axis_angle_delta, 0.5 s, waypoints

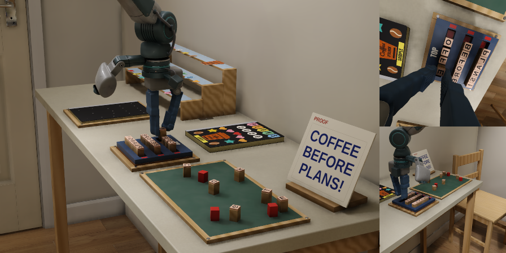R 706 183 43, 0 0 -100, -94 33 0, 15. Camera -233 -922 502, 66 69 -30, 73 -69 0

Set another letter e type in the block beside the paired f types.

position: 0.0 0.0 -1.3; gripper: 1.1
